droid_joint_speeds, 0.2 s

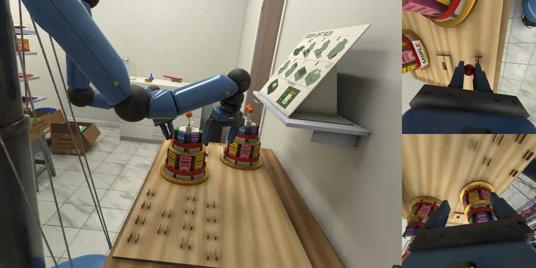R joints -14 30 80 16 -111 -89, 569 -36 224, -9 25 -96, -95 -32 0, 94. L joints 29 -9 106 20 -79 33, 432 327 94, 41 -15 -90, -80 42 -44, 24. Torso joints 838. Base. Camera 339 -821 523, 20 92 -33, 98 -17 11

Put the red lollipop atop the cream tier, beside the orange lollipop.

[0.00, 0.00, 0.00, 0.00, 0.00, 0.00, 0.00, -0.12, 0.00, 0.52, -0.06, -0.45, 0.28, 0.77, 0.000, 0.000, 0.000, 0.00]
